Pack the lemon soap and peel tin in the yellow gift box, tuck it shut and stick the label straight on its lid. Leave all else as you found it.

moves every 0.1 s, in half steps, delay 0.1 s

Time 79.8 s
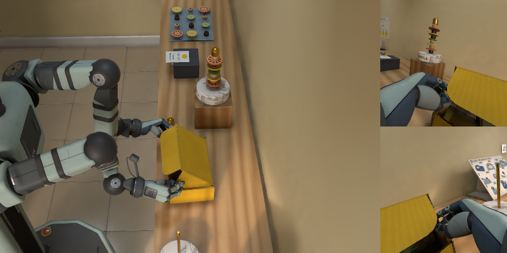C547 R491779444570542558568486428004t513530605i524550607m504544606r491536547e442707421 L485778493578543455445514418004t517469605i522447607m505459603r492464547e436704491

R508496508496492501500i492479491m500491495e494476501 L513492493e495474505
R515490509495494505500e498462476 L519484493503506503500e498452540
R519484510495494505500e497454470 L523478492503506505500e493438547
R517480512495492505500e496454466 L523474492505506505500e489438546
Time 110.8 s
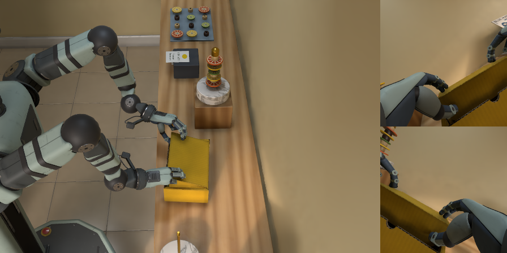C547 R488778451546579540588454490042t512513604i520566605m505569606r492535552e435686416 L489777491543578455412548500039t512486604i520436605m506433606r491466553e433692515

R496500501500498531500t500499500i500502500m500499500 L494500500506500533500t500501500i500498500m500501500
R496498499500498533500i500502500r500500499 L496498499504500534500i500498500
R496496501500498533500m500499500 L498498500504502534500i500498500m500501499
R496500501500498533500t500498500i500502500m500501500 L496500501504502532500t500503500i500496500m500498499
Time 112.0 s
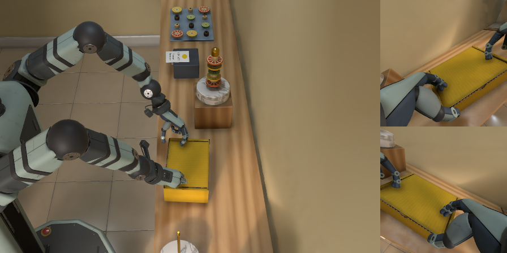C547 R485781451491590543599514491049t512509604i520570605m507573605r492535550e431679404 L486780491487590458401486502050t512492605i520430605m506429604r491466555e427681504

hold
Rm497498501
R494506500 L494502501m498501502
R493500498m497497502 L495486503
R494486493 L495470514499498504500
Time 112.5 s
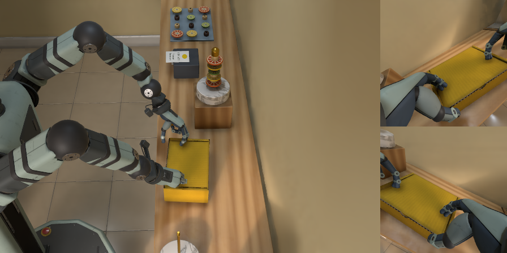C547 R485781451491590543599514492050t512509604i520570605m506573605r492535550e431679404 L486780492486590458401486502050t512492605i520430605m506428605r491466555e427681505

R495470489 L496452526495494503500
R497458488m500498499r500499505 L490458550485482506500t500497500i500502500m501502499
R495460487502502500500m501499499 L481482581474466513500t500499500i500501500m501501499
R497472488506504499500t501502500i500499500m501498499 L475504607465456517500m501501499
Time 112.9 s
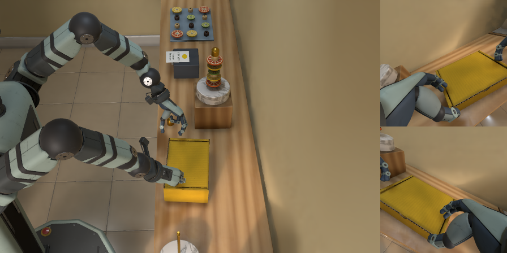C547 R484775448490590543598515492048t512509604i520570605m504569606r492534552e428675402 L485772499487586451402482494048t513491605i520431605m505431606r491466555e423676509

R499486488508504498500t501507500i500497500m501496499r500500501 L475514615461450518500t500495499i500503500m500503499e495526611
R499492486510506498500t500503500m501497500r500500501 L473516616462448520500t500499500i500501500m500501500
R498494482510506498500t500505500i500497500m500497500 L472514612462450520500t500496500i500502500m500502500
R496494483510506498500t501512498i499493499m500494499r500501498 L470514611461450518500t501489499i500506500m500505499r500500498
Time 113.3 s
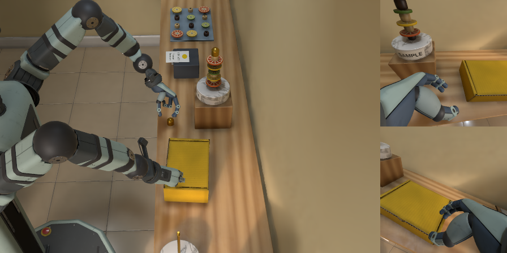C547 R485772446493587549598514489041t513513604i520567605m505566605r492534555e427673397 L480774522499567426413463468043t513488604i520433605m505433605r491466555e421680531

R496496483510506498500t500501500i500497500m500498500r500501500 L468514613461448518500t500499500i500501500m500500501r500500501
R498496484510506498500t500501500m500499500 L470514613462448520500t500493499i500504500m500504500r501500500
R498496484510506498500t500504500i500497500m500497500r500499500 L472514610462450520500t499503500i500500501m500500501r500500501
R498498482512506497500t500499500i500499500m500499500r500499501 L471514608461450518500i500499500
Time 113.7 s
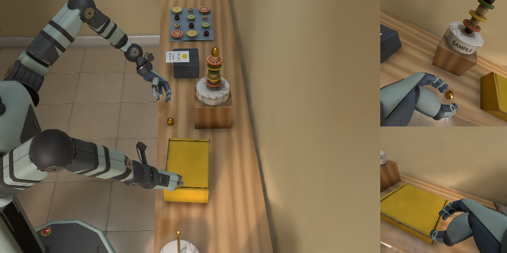C547 R484771443496584555598514486033t513518604i520564605m505563605r492534555e426673392 L474777545521545413434441453034t513482604i520436605m505435605r492466555e412687552

R498496482512506497500t500499500 L469514607461448518500t500498500i500502500m500502500
R496496483510504498500t500506499i500497500m500496499r500500499 L469514607462448520500t500500501m500502500
R496496483510506498500t500500501i500500501m500499500r500501500 L471512606462450520500t500496500m500503499
R498496482510506498500t500503501i500497501m500496501 L471512606461448518500t501490498i500506499m500506498r500500498
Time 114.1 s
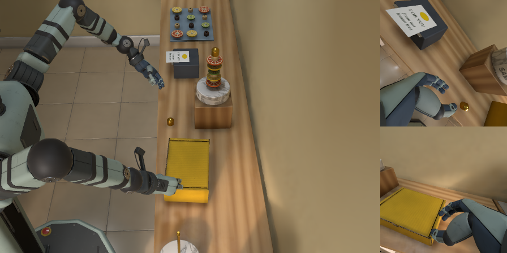C547 R484770440500579561598513483027t513521604i520561605m505560604r492534555e426674386 L469780568549524416461420454033t513483604i520438605m505437605r491466555e399696567

R498496482510506498500t500500501i500499500m500500501r500500501 L470512604461448518500t500499500i500501500m500501500r500500501
R498496482510506498500t501510498i500494499m500495499r500500499 L470512604462448520500t500494499i500504499m500503499r500500499
R496496483512506499500t500501500i500497500m500498500r500499500 L470510602462450520500t499504501i500500501m500499501r500500501
R498496482512506497500t499502500i500495500m500495500 L471510600463450517500t500501500
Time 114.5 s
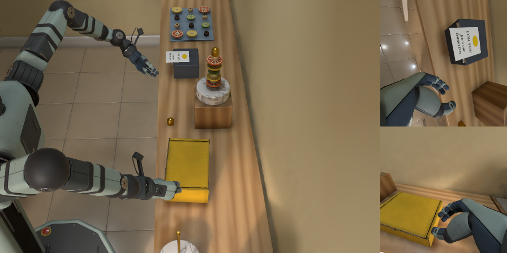C547 R484769437504575566597513479020t513525604i520558605m505557605r492534555e426676381 L463783591575511434488405470024t513477604i520441605m505441604r491466555e387707576

R498496484510506498500t499499500i500499500m500499500r500500501 L472508596463450517500t500495499i500503500m500503500r500500499
R496496484510504498500t500509498i500495499m500496499r500500499 L477506582469458516500t500500501i500501500m500502501r500500501
R496496484510504498500t500500501i500499500m500499500r500501500 L484504558478470512500t500497500i500504499m500502500r501500500
R499498488506504499500t500499500 L489502532489482505500t500503501i500499500r500500501
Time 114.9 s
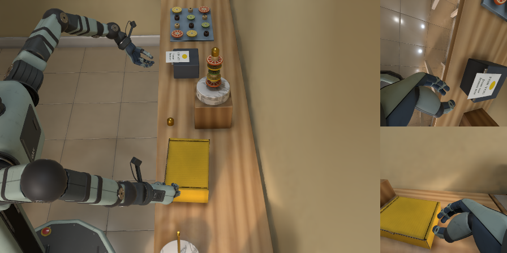C547 R484768434508570571596513477013t513528603i520554605m505554605r492534555e425678375 L459785611591507459505400494021t513476604i520443605m505442605r491466555e378717579

R498500492504502499500t501508498i499495499m500495499r500500499 L494498510496492501500
Rt500500501i500499500m500499500r500500501
R498498499t500503500i500499500m500499500
Rt501509497i500495499m500496499r500500499 Lt500501500
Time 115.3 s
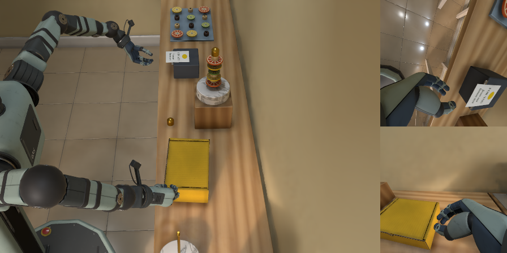C547 R484769433509568573596513476008t513530604i519551605m505551604r492534555e425679372 L458785614593507464507400498023t513478604i520442605m505443605r491466555e377720580

Rt500497500i501500500m500500501r500499500
Rr500499500
Rr500500501 L498494492
Rm500501500
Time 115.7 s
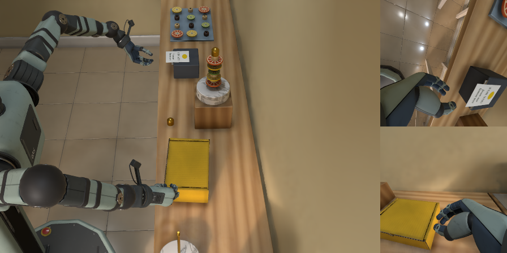C547 R484768433509568573596513476009t513529604i520551605m505551605r492533555e425679372 L458785614593507464507400498024t513479604i520442605m505443605r491466555e377720580

hold
hold
L512496499500502502500
L529494499500504502500i500501500
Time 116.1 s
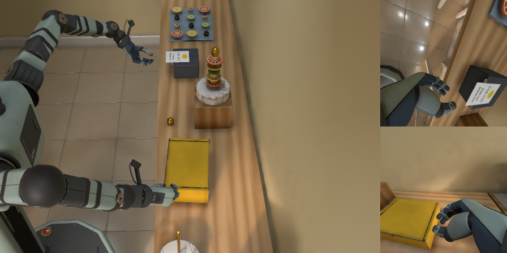C547 R484768433509568573596513476012t513527604i520552605m505551605r492534556e425679372 L458785614593507464507400498024t513479604i520442605m505443605r491466555e377719580

L545492499502506501500
L553492499502504501500t500498500m500501500
L549494498500502502500t500496500i500501500
L538496497t500494499i500502500m500502500r500500498
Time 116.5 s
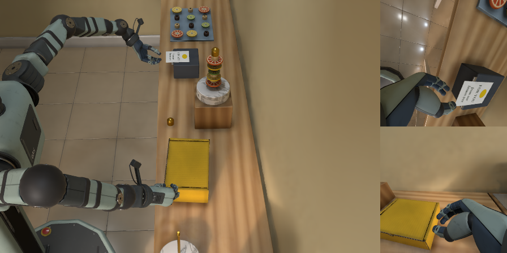C547 R484768433509568573596513476012t513527604i520552605m505551605r492534556e425679372 L468784614591509460508400496023t513478604i520443605m505443605r491466555e383723579

L528496497t500499500i500502500m500502500r501500500
L522496497t500498500
L512496497t500501500r500500501
Lt500501500
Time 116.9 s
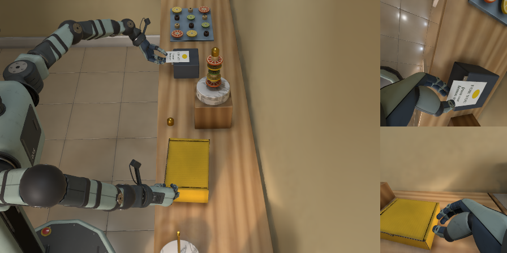C547 R484768433509568573596513476012t513527604i520552605m505551605r492534556e425679372 L475784614591509460509400497017t513475604i520445605m505445605r492466555e390728577

hold
Lt500499500i500501500m500501500
L497496497t500496500i500505500m500504500
Lm500504500
Lt500496500i500505500m500504500
